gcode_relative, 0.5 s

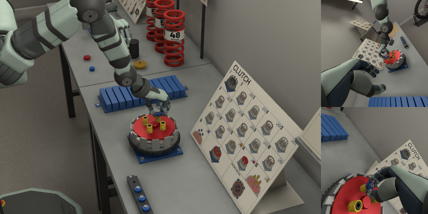R 516 -219 119, 5 -1 -100, 100 0 5, 14, tips 10 26 104, 20 53 105, 5 52 105, -9 35 47. L 458 30 253, -5 -26 -97, -51 84 -20, 29, tips 13 -18 105, 20 -60 105, 5 -60 106, -8 -34 55. Base. Camera 95 -1469 1054, 27 78 -57, 94 -33 -1

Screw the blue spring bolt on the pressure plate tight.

T1 G91 G1 X-0.5 Y0.1 Z-0.1 A0.0 B0.2 C-7.4 S0.6
T1 M100 (thumb) 2.7 9.3 -4.2
T1 M100 (index) -1.2 -5.2 -1.9
T1 M100 (middle) 0.0 -4.7 -1.9
T1 M100 (ring) 0.0 1.1 -0.9
T2 G91 G1 X0.0 Y0.0 Z0.0 A0.0 B0.0 C0.0 S29.0
